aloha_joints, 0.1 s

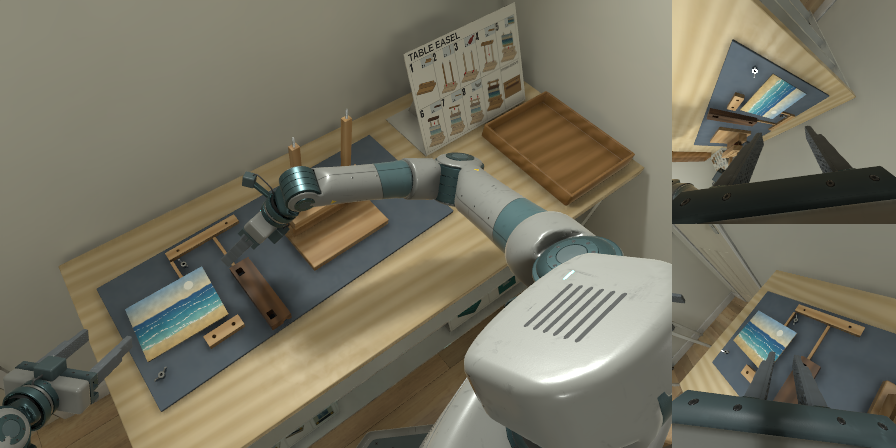R joints 50 37 -57 106 -124 64 -131, 676 -91 135, 42 47 -77, 24 -88 -41, 32. L joints 78 57 -94 98 -69 31 -37, 693 212 197, 39 -68 -62, 87 50 -1, 77. Torso joints 775. Base. Camera 144 192 1061, 36 -44 -82, -78 -63 -1
[1.369, 1.000, -1.634, 1.712, -1.204, 0.537, -0.648, 0.60, 0.879, 0.646, -1.000, 1.855, -2.171, 1.125, -2.282, 0.25, 0.775, 0.000, 0.000, 0.000]

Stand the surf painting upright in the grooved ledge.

[1.369, 1.001, -1.633, 1.712, -1.202, 0.537, -0.650, 0.60, 0.865, 0.531, -0.946, 1.640, -1.987, 1.116, -2.164, 0.25, 0.775, 0.000, 0.000, 0.000]
